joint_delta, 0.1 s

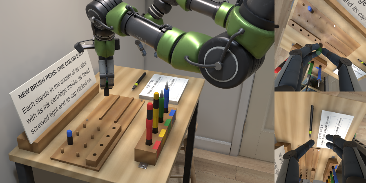R joints 19 2 99 23 -68 144, 525 -333 139, 0 1 -100, -97 -25 0, 30, tips 0 -24 145, 12 23 147, -12 23 146. L joints -20 15 87 22 -75 139, 557 10 162, -3 7 -100, 49 -87 -8, 4, tips 0 11 144, 12 -10 146, -12 -10 146. Torso joints 822. Base. Camera 193 777 585, 29 -83 -47, -94 -33 1

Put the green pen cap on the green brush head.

R500501499500501500501t500500500i500501500m500500500 L456435618496450520496t500482491i500515493m500516492 B500500500
